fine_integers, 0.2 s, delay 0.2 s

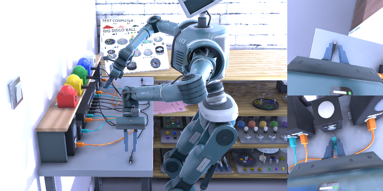R 505 -265 38, 51 -1 -86, -2 -100 0, 12. L 342 445 55, 1 50 -86, 100 -1 0, 20. Base. Camera 271 1647 780, 1 -92 -39, -100 -1 -1
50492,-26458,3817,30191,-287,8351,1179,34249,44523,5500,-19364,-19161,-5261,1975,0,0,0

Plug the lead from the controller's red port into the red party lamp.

52159,-26336,3917,30214,-155,8358,0,34249,44424,4153,-19365,-19160,-5260,1975,13,-1,-2
